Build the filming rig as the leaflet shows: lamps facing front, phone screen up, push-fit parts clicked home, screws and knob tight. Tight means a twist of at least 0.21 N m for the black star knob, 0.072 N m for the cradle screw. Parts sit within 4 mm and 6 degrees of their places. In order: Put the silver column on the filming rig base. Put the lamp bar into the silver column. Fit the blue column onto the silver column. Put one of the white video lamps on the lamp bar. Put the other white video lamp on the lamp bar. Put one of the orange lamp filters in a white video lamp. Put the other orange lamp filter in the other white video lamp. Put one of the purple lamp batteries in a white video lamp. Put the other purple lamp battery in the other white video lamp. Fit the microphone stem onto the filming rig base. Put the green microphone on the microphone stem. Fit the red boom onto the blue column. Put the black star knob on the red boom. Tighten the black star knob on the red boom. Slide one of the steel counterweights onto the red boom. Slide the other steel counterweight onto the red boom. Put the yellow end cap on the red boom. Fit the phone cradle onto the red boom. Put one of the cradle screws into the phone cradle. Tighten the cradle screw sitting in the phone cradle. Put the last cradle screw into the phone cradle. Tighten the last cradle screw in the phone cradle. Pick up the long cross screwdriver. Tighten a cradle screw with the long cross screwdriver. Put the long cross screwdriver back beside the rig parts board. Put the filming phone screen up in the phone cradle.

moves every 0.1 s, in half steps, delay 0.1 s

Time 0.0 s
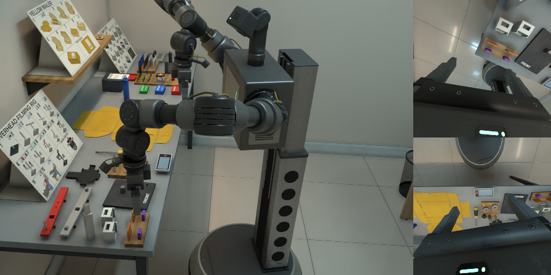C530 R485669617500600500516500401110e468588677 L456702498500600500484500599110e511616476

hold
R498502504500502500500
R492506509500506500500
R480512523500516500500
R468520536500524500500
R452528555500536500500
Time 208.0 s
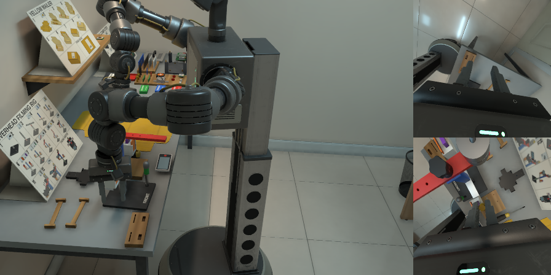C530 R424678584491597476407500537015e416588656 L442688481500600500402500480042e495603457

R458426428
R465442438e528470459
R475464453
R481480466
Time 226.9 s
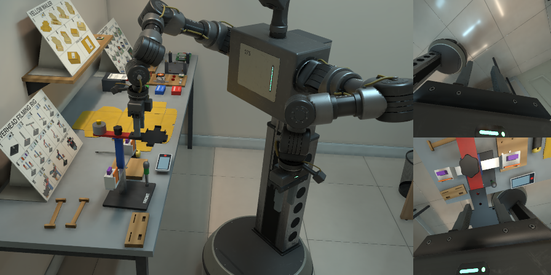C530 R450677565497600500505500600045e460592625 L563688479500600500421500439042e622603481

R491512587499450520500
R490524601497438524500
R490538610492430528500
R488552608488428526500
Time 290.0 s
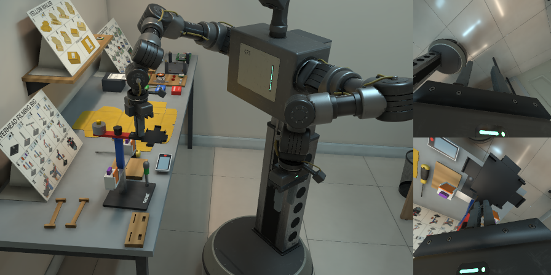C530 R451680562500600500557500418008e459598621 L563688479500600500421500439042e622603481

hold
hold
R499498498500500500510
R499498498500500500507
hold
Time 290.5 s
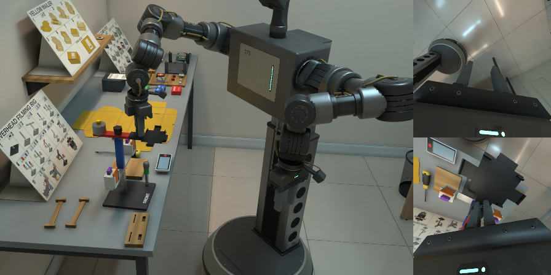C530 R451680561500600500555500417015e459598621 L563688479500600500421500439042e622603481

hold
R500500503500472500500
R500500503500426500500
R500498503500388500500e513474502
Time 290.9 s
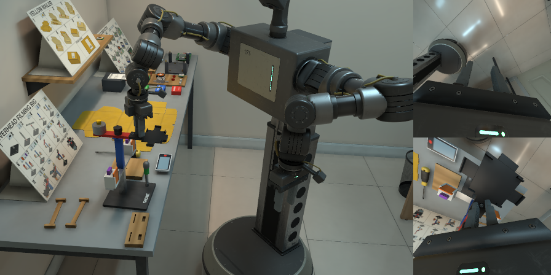C530 R450680562500600500571500429015e460597621 L563688479500600500421500439042e622603481

R502498499500374500500
R502498499500372500500
R500500500500370500500e516470500
R498500501500370500500
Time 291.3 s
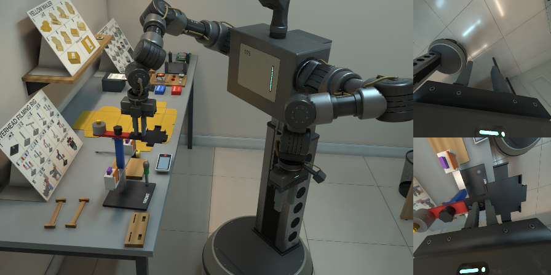C530 R451680561500600500600500506015e463592621 L563688479500600500421500439042e622603481

R500500503499368498500
R501500502499370498500e504494502
R500498500500370500500e500500503
R499500498498370501500
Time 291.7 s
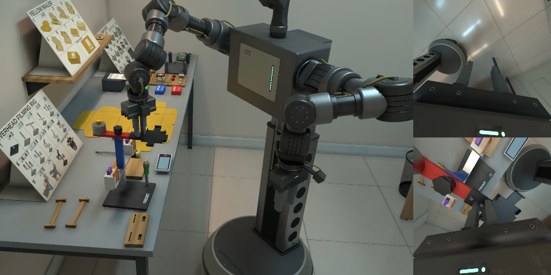C530 R451680562500600500559500581015e464589621 L563688479500600500421500439042e622603481

R497500500498370501500e500496500
R500500503500370500500e497502503
R501500502500370500500e497504500
R500500500500370500500e502500499
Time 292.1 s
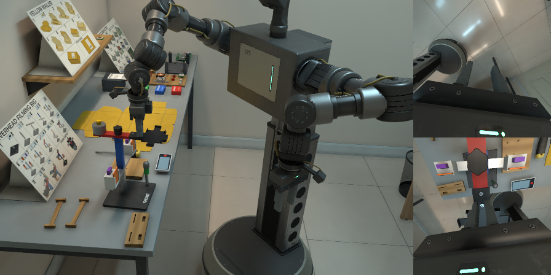C530 R451680562500600500476500597015e464589621 L563688479500600500421500439042e622603481

R500500500500370500500e502500499
R500498500500370500500e500500500
R500498500500372500500e498502501
R500500500500372500500
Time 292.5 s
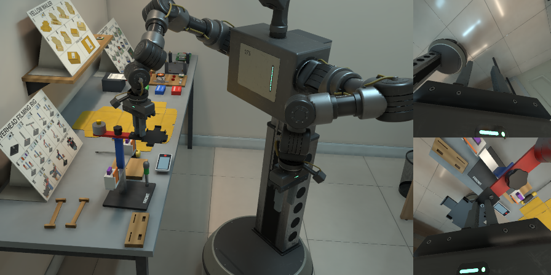C530 R451680561500600500410500544015e464589621 L563688479500600500421500439042e622603481

R500502500500370500500e501498502
R500498500500370500500e498500501
R500500500499370498500e495504504
R498500501500370500500e497502503
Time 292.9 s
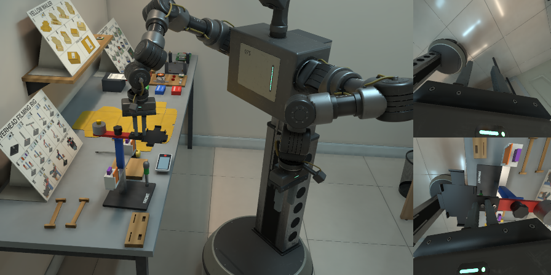C530 R451680561500600500408500461015e465589621 L563688479500600500421500439042e622603481

R498500501500370500500e501498502
R501498502500398500485
R501500502500442500500e500500500
hold
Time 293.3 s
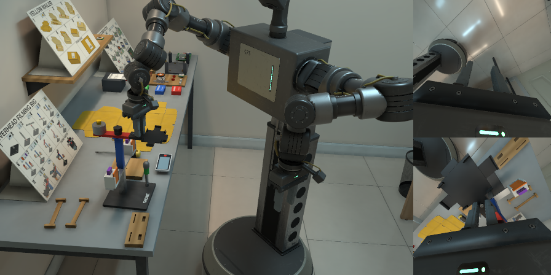C530 R451680562500600500453500412014e465588621 L563688479500600500421500439042e622603481

R500500500
hold
hold
R500500500500526500500
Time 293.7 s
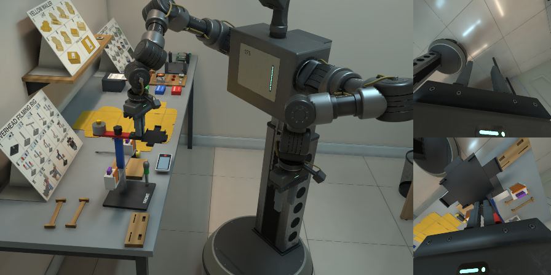C530 R451680562500600500454500411008e465589621 L563688479500600500421500439042e622603481

R500500500500572500500
R500500500500612500500
R500500500500628500500
R500500500500628500500
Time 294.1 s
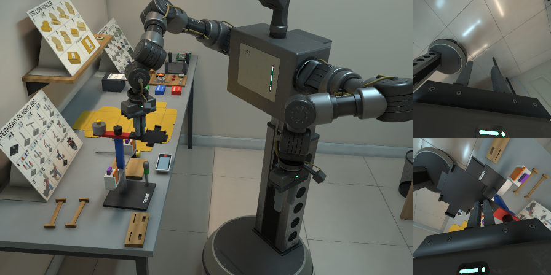C530 R451680561500600500411500454008e462593621 L563688479500600500421500439042e622603481

R500500500500628500500e487522503
R501500502500628500500e493512504
R501500502500628500500e498502501
R501500502500630500500e500500500
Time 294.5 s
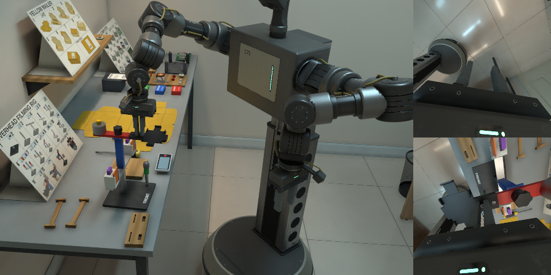C530 R450680561500600500407500538008e460596621 L563688479500600500421500439042e622603481

R500500500500630500500e500500500
R501500502500632500500e500500500
R501500502500630500500e501498502
R501500502500630500500e500500500
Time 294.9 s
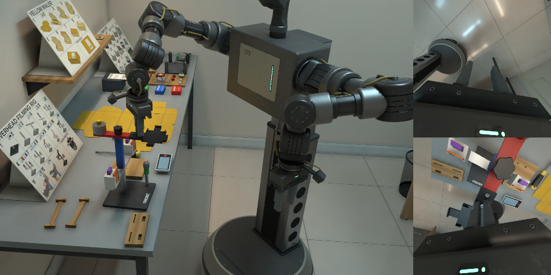C530 R450680562500600500469500595008e460595622 L563688479500600500421500439042e622603481

R502500499500630500500e500502500
R502500499500630500500e501498502
R502500499500630500500e501498502
R502500499499630498500e498500501
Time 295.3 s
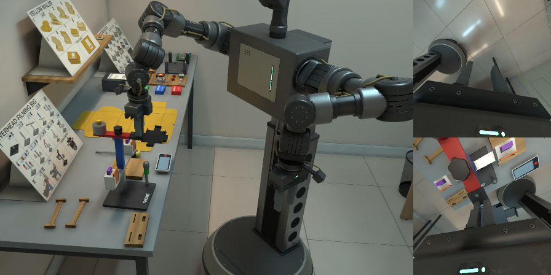C530 R450680562500600500553500585008e461595621 L563688479500600500421500439042e622603481

R502500499499630498500e498500501
R502500499500630500500e500500503
R502500499500630500500e500502500
R502500499500630500500e500500500
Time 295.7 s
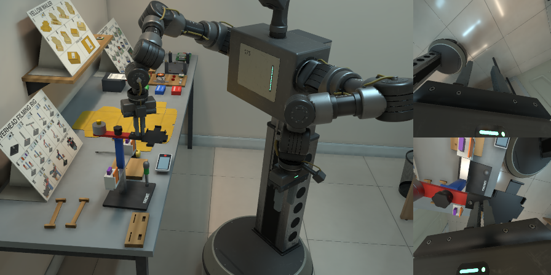C530 R450680562500600500599500514008e461595621 L563688479500600500421500439042e622603481

R502500499500630500500e500498503
R500500497500630500500
R499500498500632500500e493516501
R499500498500606500500
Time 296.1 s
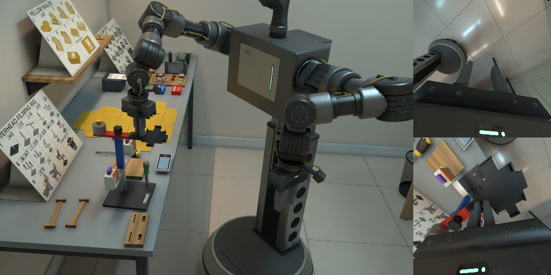C530 R451680562500600501575500434008e460597621 L563688479500600500421500439042e622603481

R499500498498560501500
hold
hold
hold
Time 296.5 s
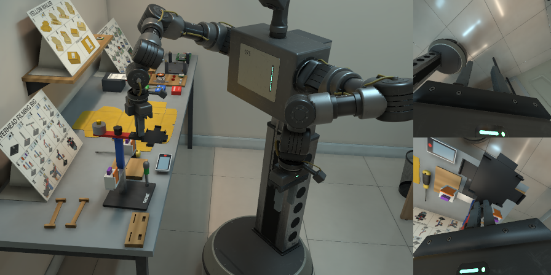C530 R451680562500600500555500417008e459598621 L563688479500600500421500439042e622603481

R499500498499498498510
R499500498499498498507
hold
hold
hold
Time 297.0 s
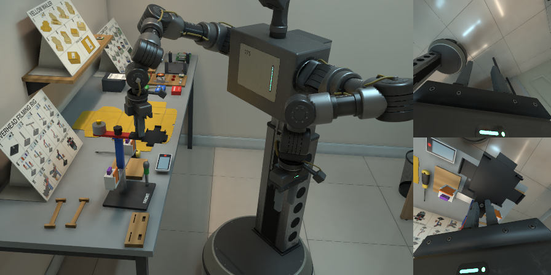C530 R450680561500600500556500417015e459598621 L563688479500600500421500439042e622603481

hold
R500498503500474500500
R501498502500428500500
R500500500500390500500e513474499
R502500499500372500500
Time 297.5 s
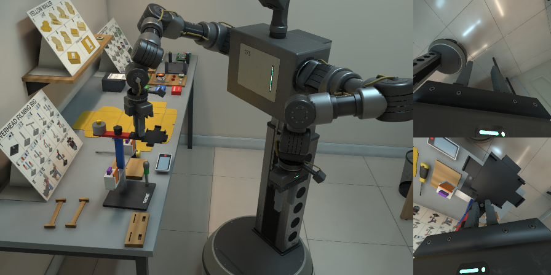C530 R451680561501600500577499437015e460596621 L563688479500600500421500439042e622603481

R500498500498370501500
R501498502498370501500
R498500501500370500500e520470499
R498500501500370500500e517478496
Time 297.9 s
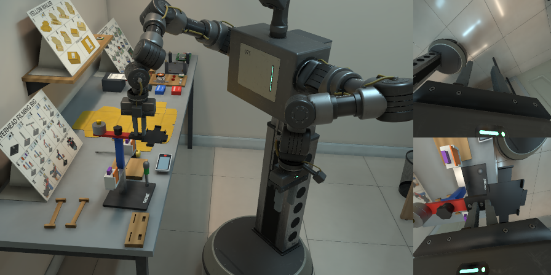C530 R451680561500600500598500518015e463590621 L563688479500600500421500439042e622603481

R500500500500372500500e507492499
R500498500500370500500e500498503
R500500500500370500500e500500500
R498500501498370501500e500498500
